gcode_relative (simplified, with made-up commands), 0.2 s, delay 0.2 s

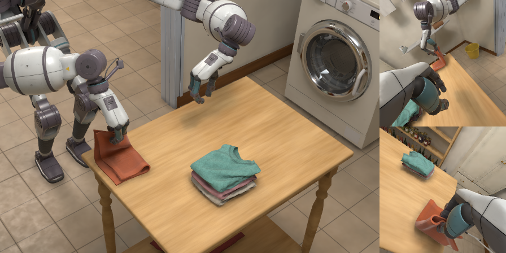R 861 -162 908, -14 -1 -99, 99 -5 -14, 0, tips 23 42 154, 30 62 154, 10 60 154. L 886 178 940, 0 0 -100, -1 100 0, 20, tips 21 -38 153, 30 -79 154, 6 -79 154. Base. Camera 1979 -774 2073, -58 47 -66, 61 79 3

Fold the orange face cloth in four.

T1 G91 G1 X9.3 Y-1.0 Z-3.5 A0.4 B5.4 C-0.4 S0.0
T2 G91 G1 X0.0 Y0.0 Z0.0 A0.0 B0.0 C0.0 S20.7
